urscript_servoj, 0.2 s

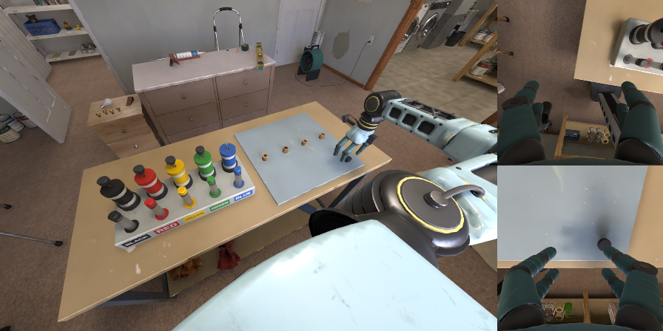R joints 95 114 -105 92 88 -80 78, 251 -635 95, 0 0 -100, -17 -99 0, 66, tips 18 -41 131, 19 41 131, -19 42 131, -19 -42 131. L joints -16 130 20 98 -52 84 -71, 442 360 323, 0 0 -100, 0 -100 0, 112, tips 19 66 131, 19 -66 131, -19 -66 131, -19 66 131. Torso joints 718. Base. Head -35 52. Camera 113 -45 592, 50 -36 -79, -58 -81 0
servoj([1.6569, 1.9937, -1.8313, 1.6044, 1.5303, -1.3921, 1.3617]) # right
rq_move(104) # right
set_thumb([0.018, -0.041, 0.131]) # right
set_index([0.019, 0.041, 0.131]) # right
set_middle([-0.019, 0.042, 0.131]) # right
set_ring([-0.019, -0.042, 0.131]) # right
servoj([-0.2773, 2.2698, 0.3457, 1.7139, -0.9076, 1.4743, -1.2386]) # left
rq_move(0) # left
set_thumb([0.019, 0.066, 0.131]) # left
set_index([0.019, -0.066, 0.131]) # left
set_middle([-0.019, -0.066, 0.131]) # left
set_ring([-0.019, 0.066, 0.131]) # left
set_torso([0.718])
set_base([0.000, 0.000, 0.0000])
set_head([-0.6192, 0.9061])

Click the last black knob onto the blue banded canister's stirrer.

servoj([1.6797, 1.9509, -1.9423, 1.4078, 1.5660, -1.2935, 1.2099]) # right
set_thumb([0.018, -0.042, 0.131]) # right
set_middle([-0.019, 0.041, 0.132]) # right
set_ring([-0.019, -0.041, 0.131]) # right
servoj([-0.2790, 2.2696, 0.3447, 1.7155, -0.9092, 1.4716, -1.2379]) # left
set_torso([0.720])
set_base([0.000, 0.000, -0.0001])
